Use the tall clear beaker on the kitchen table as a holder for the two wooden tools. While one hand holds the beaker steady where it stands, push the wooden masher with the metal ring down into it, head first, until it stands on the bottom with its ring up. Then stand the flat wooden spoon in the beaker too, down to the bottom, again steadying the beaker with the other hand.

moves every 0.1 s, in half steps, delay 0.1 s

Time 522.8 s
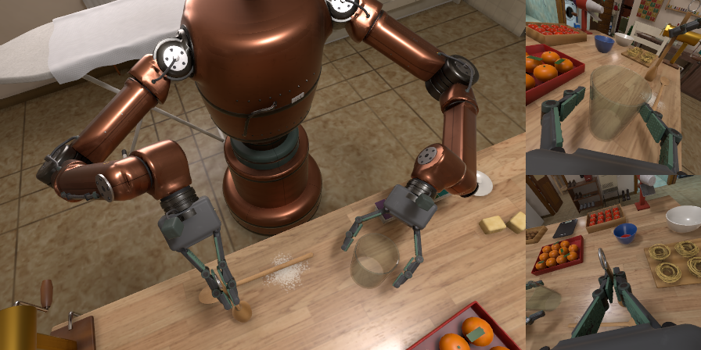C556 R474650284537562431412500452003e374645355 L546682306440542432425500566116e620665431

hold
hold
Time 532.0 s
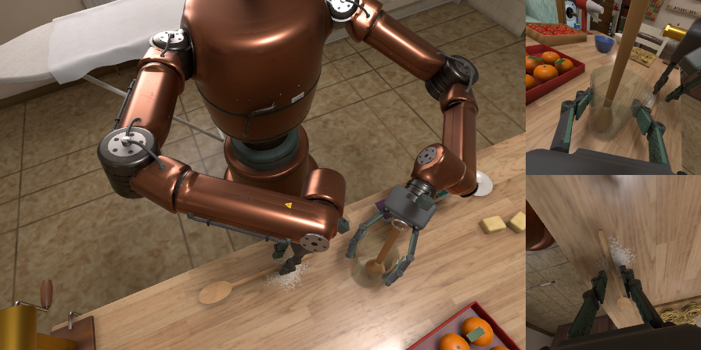C556 R497689312468594488535500406031e434612334 L546682306440542432425500566084e620665431

R496530499
hold
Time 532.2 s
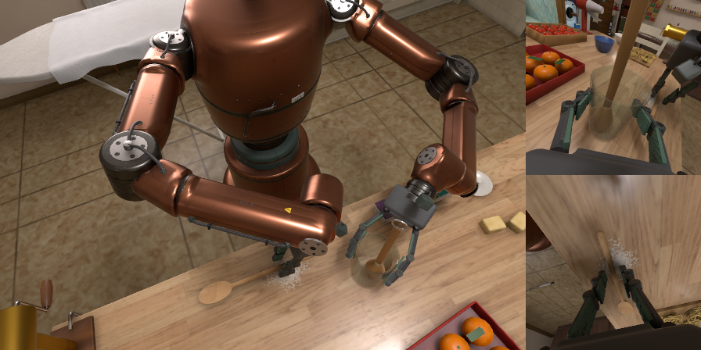C556 R496692312468594488535500406031e433614334 L546682306440542432425500566084e620665431

hold
hold
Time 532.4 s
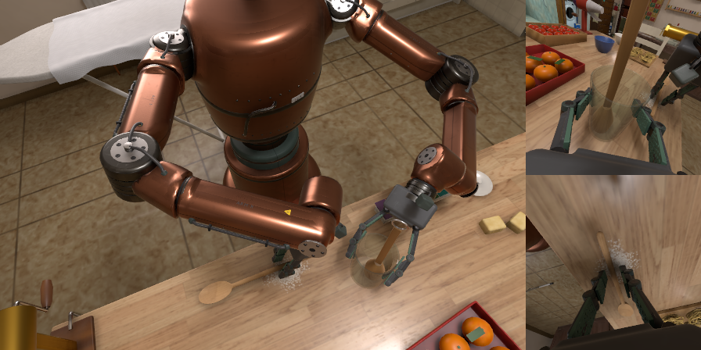C556 R496693312468594488535500406031e433615334 L546682306440542432425500566084e620665431

hold
R499500501500500500469
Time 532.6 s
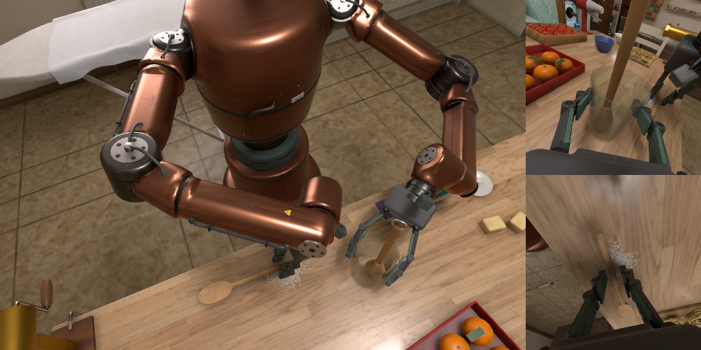C556 R496694312468594488535500406031e433615334 L546682306440542432425500566084e620665431

hold
hold
